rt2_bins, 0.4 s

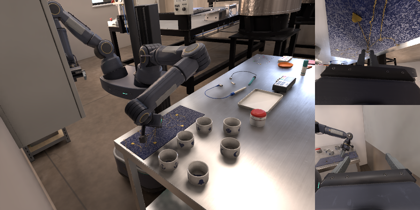R 387 -72 204, 47 88 -7, 88 -47 2, 110. L 304 383 25, -63 -24 -74, 35 -94 0, 14. Camera 853 898 545, -65 -58 -49, -61 78 -11

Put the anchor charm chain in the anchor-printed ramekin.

0 128 128 128 128 128 128 0 128 128 143 132 118 130 229
